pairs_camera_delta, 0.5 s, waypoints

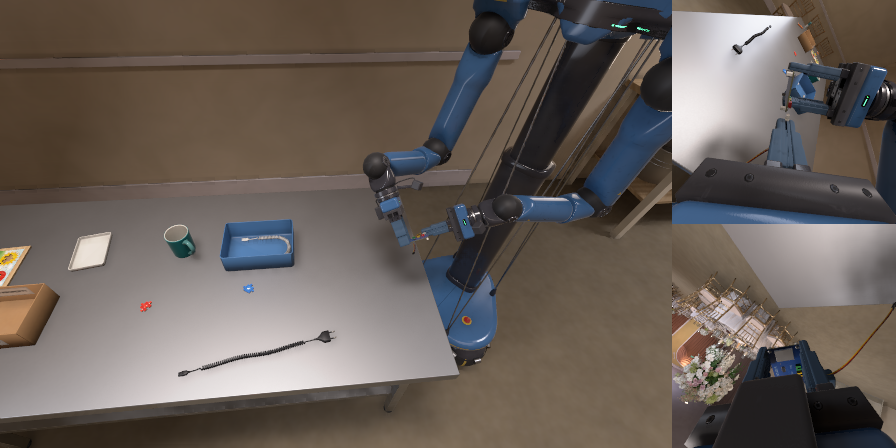R 194 45 914, 36 93 3, 26 -13 96, 43. L 263 24 946, -91 30 29, -33 -94 -4, 0. Base. Camera 941, 2 -68 -74

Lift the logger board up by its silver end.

R: position x=+2 y=+0 z=+0 rotation rx=-0.1 ry=-0.1 rz=-0.1 grip=-10 | L: position x=-1 y=+1 z=+0 grip=-1 | base forward=+0 left=+0 turn_left=+0.0
